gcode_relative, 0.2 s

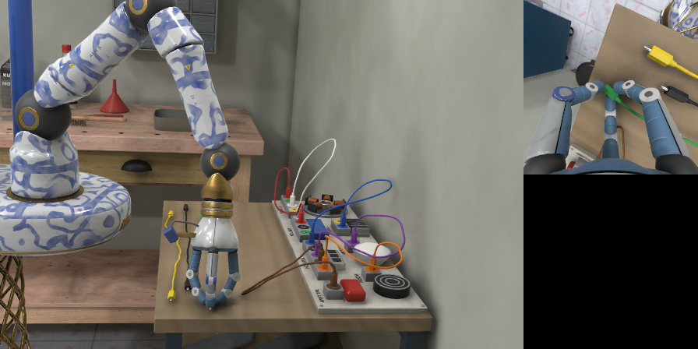R 471 -203 17, 3 -31 -95, -12 94 -31, 15, tips 0 -19 146, 12 6 146, -13 7 146. Base. Camera 665 -1264 562, -10 96 -27, 99 13 6

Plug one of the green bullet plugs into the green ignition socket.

G91 G1 X0.6 Y-0.6 Z12.2 A-0.6 B-0.1 C-0.1 S0.0
M100 (thumb) 0.0 15.7 -8.6
M100 (index) -20.6 -11.9 -15.7
M100 (middle) 20.5 -11.9 -14.8
M100 (base) 0.1 -0.1 0.0
